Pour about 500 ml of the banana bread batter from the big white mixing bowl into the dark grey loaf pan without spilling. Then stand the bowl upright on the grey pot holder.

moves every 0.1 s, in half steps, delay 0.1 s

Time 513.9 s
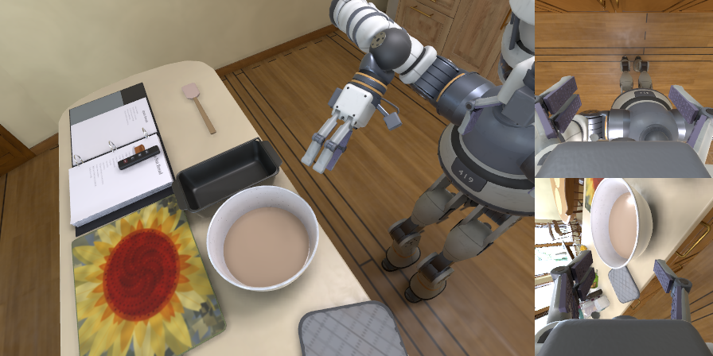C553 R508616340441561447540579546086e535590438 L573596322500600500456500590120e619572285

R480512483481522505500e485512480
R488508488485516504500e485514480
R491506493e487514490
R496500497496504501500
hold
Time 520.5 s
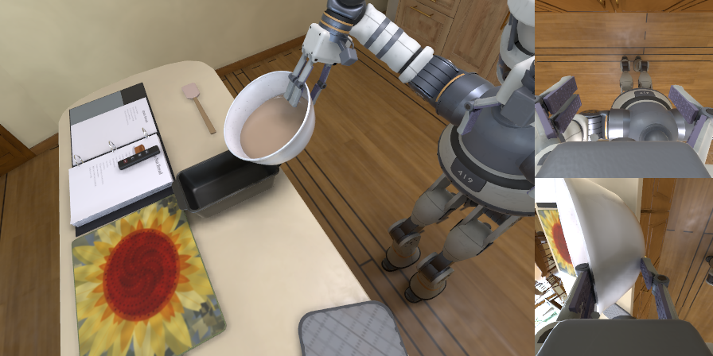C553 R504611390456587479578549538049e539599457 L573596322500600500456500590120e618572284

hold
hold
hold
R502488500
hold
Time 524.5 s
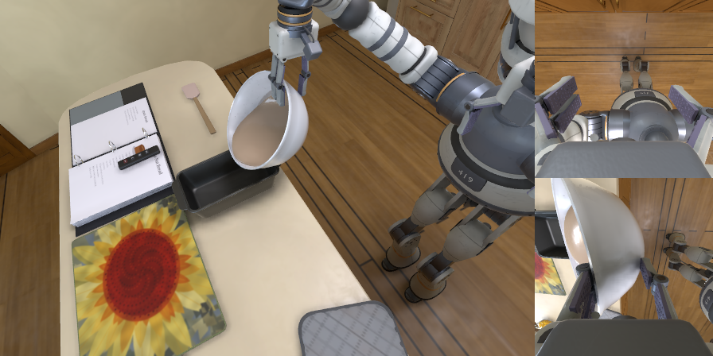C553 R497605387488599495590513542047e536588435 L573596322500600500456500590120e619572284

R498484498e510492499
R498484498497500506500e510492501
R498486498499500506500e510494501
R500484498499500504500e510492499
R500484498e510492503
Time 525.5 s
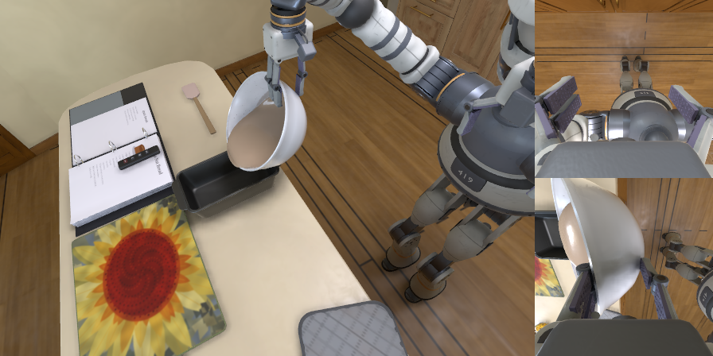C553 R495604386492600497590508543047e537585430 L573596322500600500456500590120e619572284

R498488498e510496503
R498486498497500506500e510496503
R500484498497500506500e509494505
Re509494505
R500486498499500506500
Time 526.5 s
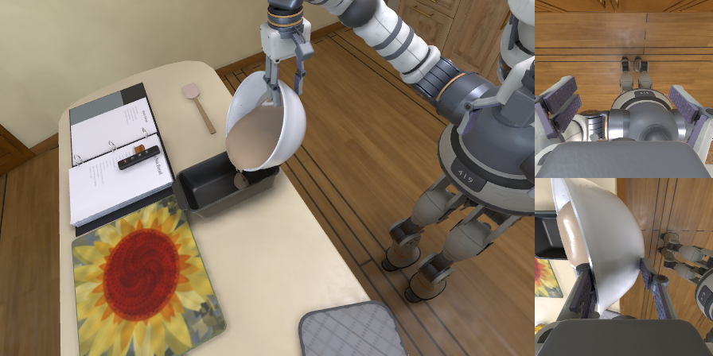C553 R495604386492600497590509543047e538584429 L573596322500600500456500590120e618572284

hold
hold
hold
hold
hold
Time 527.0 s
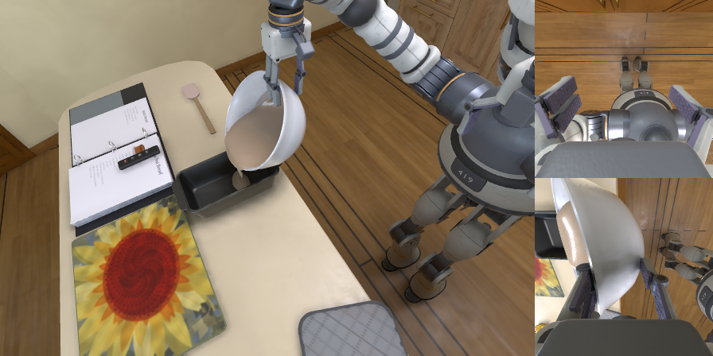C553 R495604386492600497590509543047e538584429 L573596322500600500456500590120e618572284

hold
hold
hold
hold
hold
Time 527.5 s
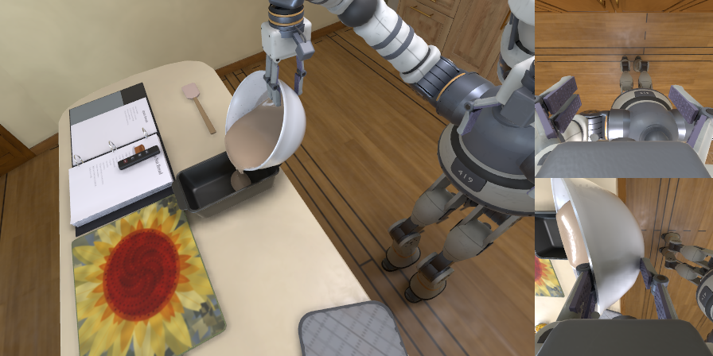C553 R495604386492600497590509543047e538584429 L573596322500600500456500590120e618572284

hold
hold
hold
hold
hold
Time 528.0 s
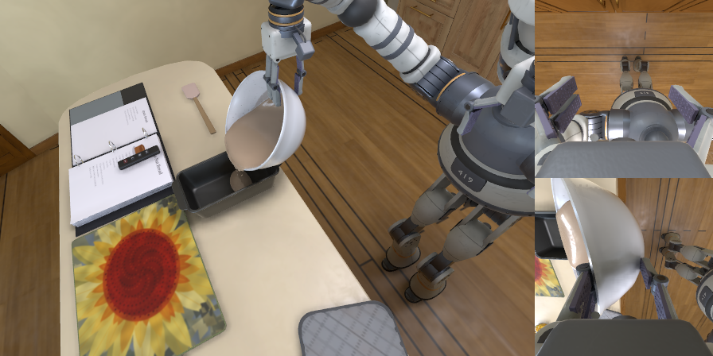C553 R495604386492600497590509543047e538584429 L573596322500600500456500590120e618572284

hold
hold
hold
hold
hold
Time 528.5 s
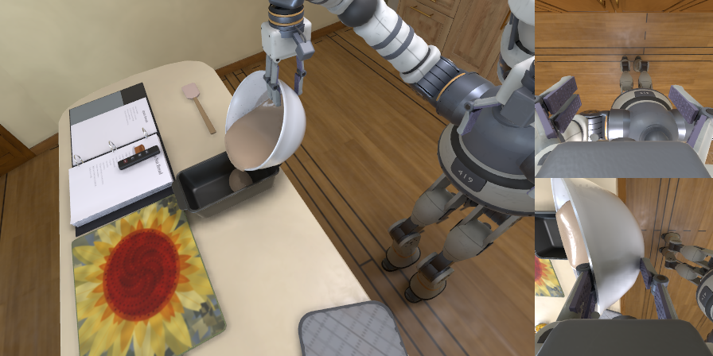C553 R495604386492600497590509543047e538584429 L573596322500600500456500590120e618572284

hold
hold
hold
hold
hold
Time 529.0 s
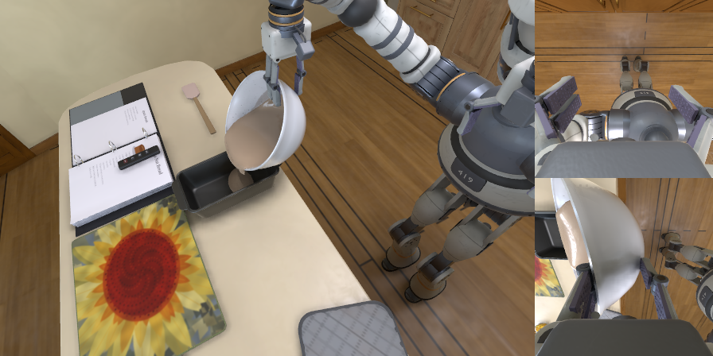C553 R495604386492600497590509543047e538584429 L573596322500600500456500590120e618572284

hold
hold
hold
hold
hold
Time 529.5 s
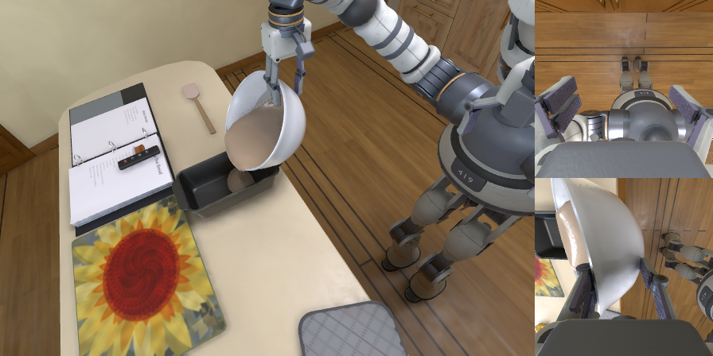C553 R495604386492600497590509543047e538584429 L573596322500600500456500590120e618572284

hold
hold
hold
hold
hold
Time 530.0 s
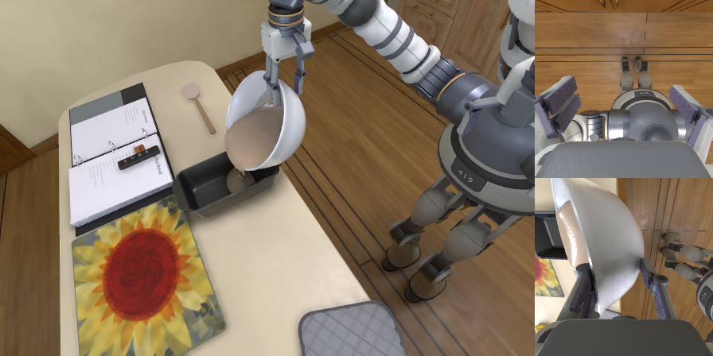C553 R495604386492600497590509543047e538584429 L573596322500600500456500590120e618572284

hold
hold
hold
hold
hold
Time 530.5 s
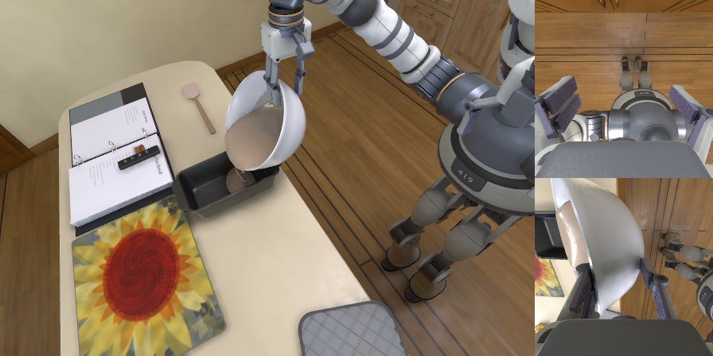C553 R495604386492600497590509543047e538584429 L573596322500600500456500590120e618572284

hold
hold
hold
hold
hold
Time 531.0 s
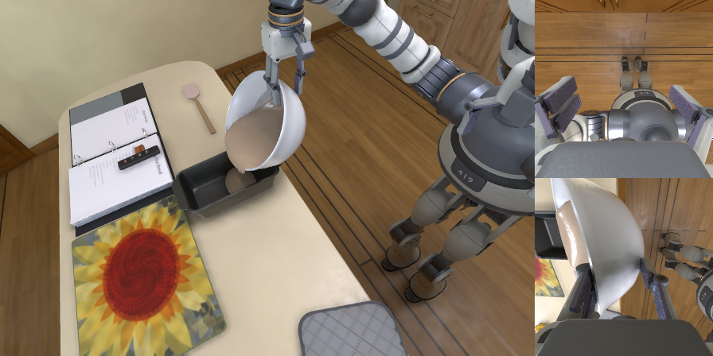C553 R495604386492600497590509543047e538584429 L573596322500600500456500590120e618572284

hold
hold
hold
R502486498
hold
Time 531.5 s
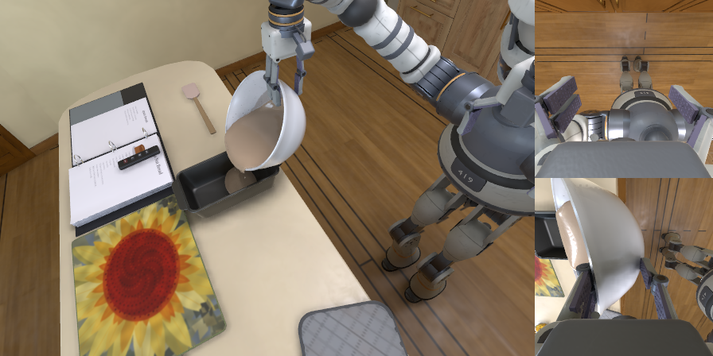C553 R495604386492600497590509543047e538584429 L573596322500600500456500590120e618572284

R502486498497500506500e506490499
Re507492497
R500488500
R500486500e506490499
R500486500497500506500e507490497
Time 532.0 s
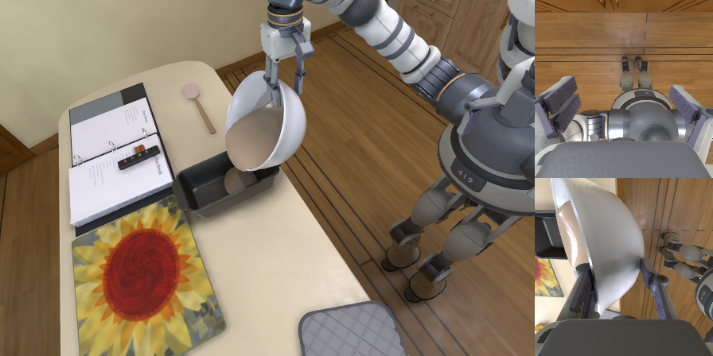C553 R495604386493600497590508543047e538583428 L573596322500600500456500590120e618572284

R500486498e505490495
R500486498499500506500e506488499
Re504492499
R500488500
hold
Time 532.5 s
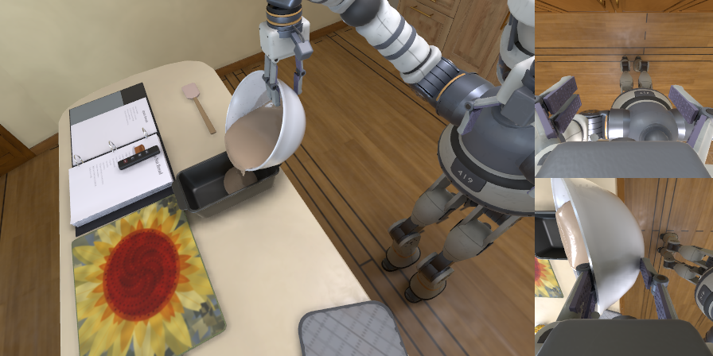C553 R494603386493600498590507543047e539582427 L573596322500600500456500590120e618572284

R500486498497500506500
Re506492499
hold
R500488500
R500486500497500506500e506492501
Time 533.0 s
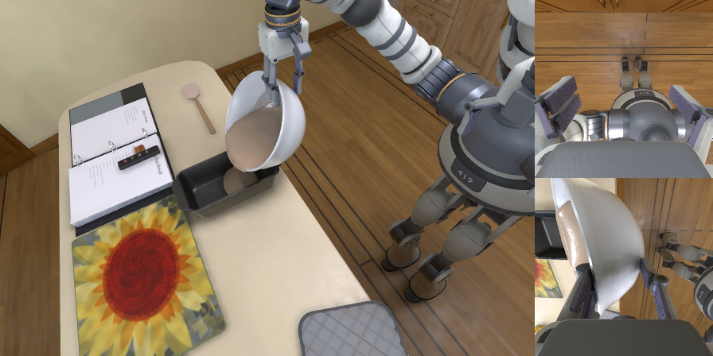C553 R494603386494600498590506543047e539582425 L573596322500600500456500590120e618572284

Re506490501
hold
hold
R500488500
hold
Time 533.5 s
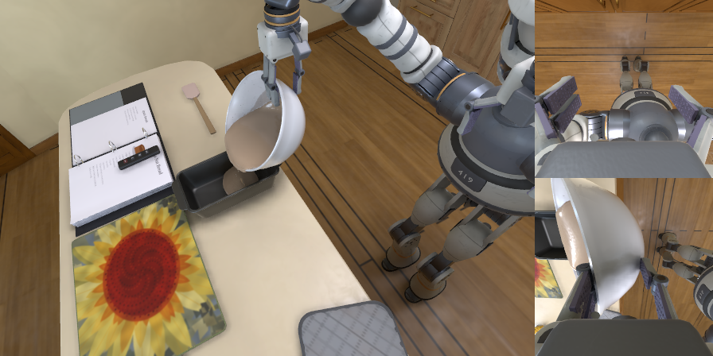C553 R494603386494600499590506543047e539581425 L573596322500600500456500590120e618572284

R500486498497500506500e502494498
Re507494497
Re507492495
Re506492499
R500486500497500506500e506488501
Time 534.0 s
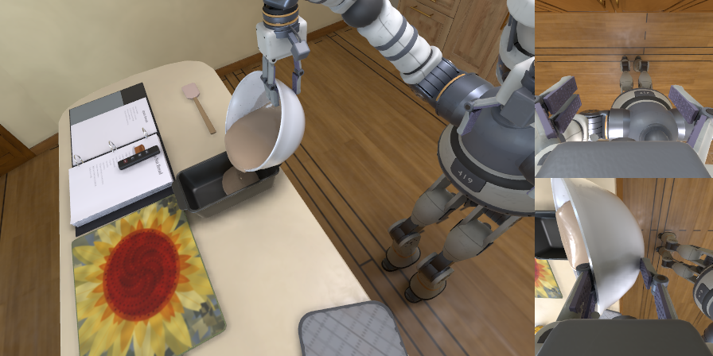C553 R493603385495600499590505543047e540582424 L573596322500600500456500590120e618573284

Re506490499
R500488498
R500490498
Re506492499
R502486500497500506500e504490501
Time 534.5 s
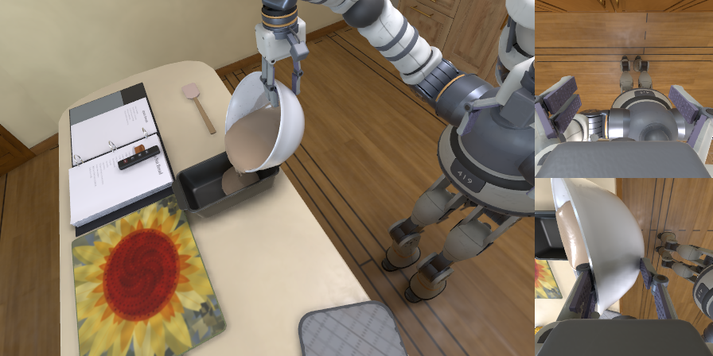C553 R493603385496600499590505543047e540581423 L573596322500600500456500590120e618573285

Re505492497
R500488498e504490499
Re505492497
R500486500497500506500e504490499
R500486500e504490499
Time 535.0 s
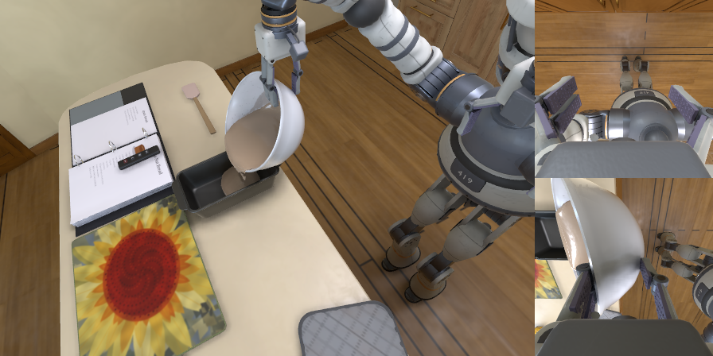C553 R493603385496600499590504543047e540581422 L573596322500600500456500590120e618572285

Re505492497
R500490498499500506500
Re505492497
Re507492497
Re507492497
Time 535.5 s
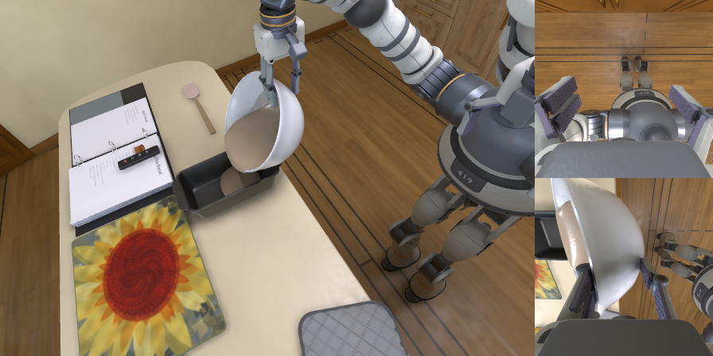C553 R493603385496600500590503543047e540580421 L573596322500600500456500590120e618572284

R500486500e506490501
Re507492497
R502486498497500506500
R502490498
hold
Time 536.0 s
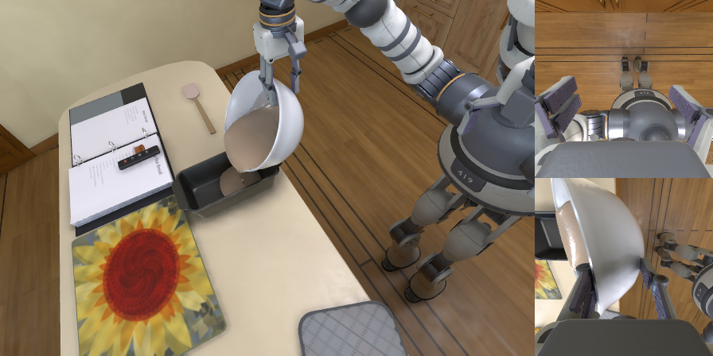C553 R493602385496600500590503543047e541580420 L573596322500600500456500590120e618572284

R500488500
hold
hold
hold
hold
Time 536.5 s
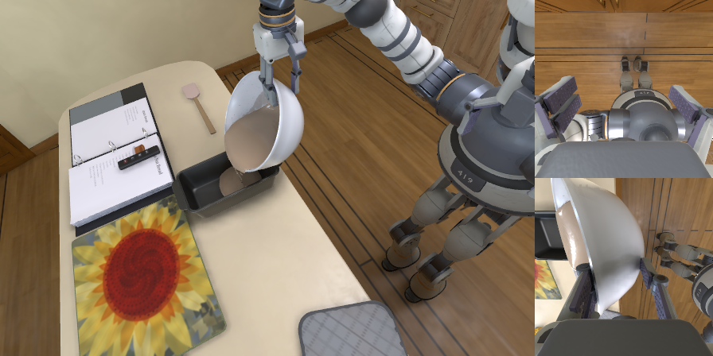C553 R493602385497600500590503543047e541580420 L573596322500600500456500590120e618572284

hold
hold
hold
hold
hold
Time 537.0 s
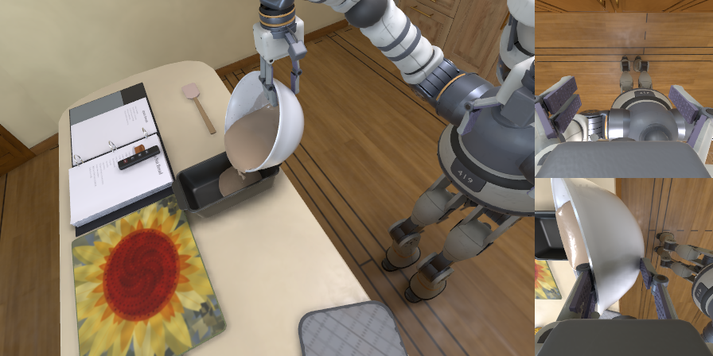C553 R493602385497600500590503543047e541580420 L573596322500600500456500590120e618572284

hold
hold
hold
hold
hold
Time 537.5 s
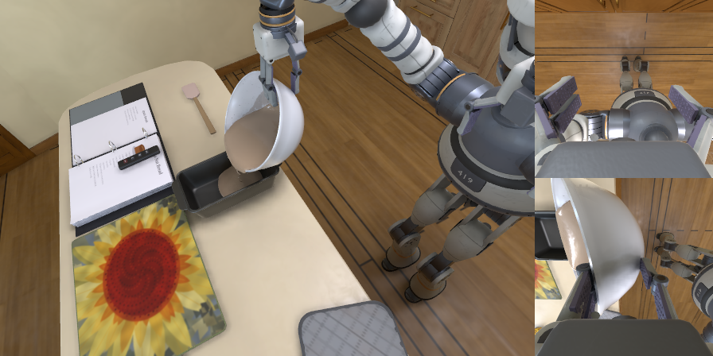C553 R493602385497600500590503543047e541580420 L573596322500600500456500590120e618572284

hold
hold
hold
hold
hold
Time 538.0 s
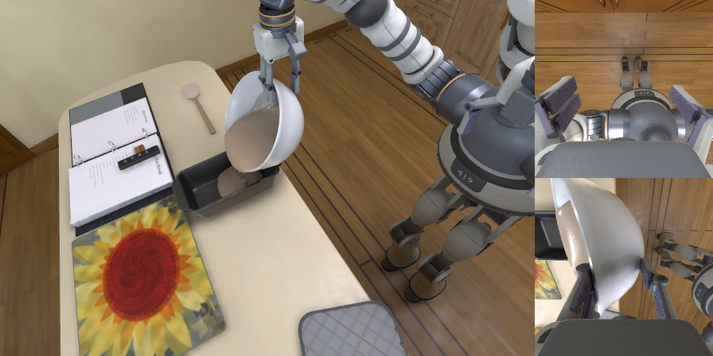C553 R493602385497600500590503543047e541580420 L573596322500600500456500590120e618572284

hold
hold
R502490498
R500492498e503492505 L506492501e510488503
Re505486507 L508482503500500502500e519474511
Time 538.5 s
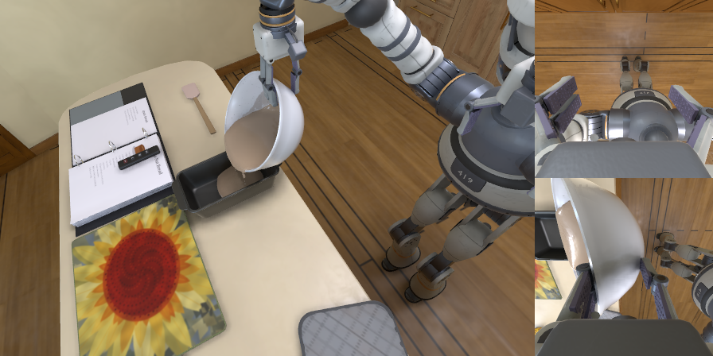C553 R493602385497600500590503543047e541580420 L573596322500600500456500590120e618572284

Re508478511 L508472503e530460518
R502488500e510474514 L504474501e531454523
R502484500e510472514 L500478498e537448524
Re510474514 L498488498500500500500e534454519
L497506495e507484505
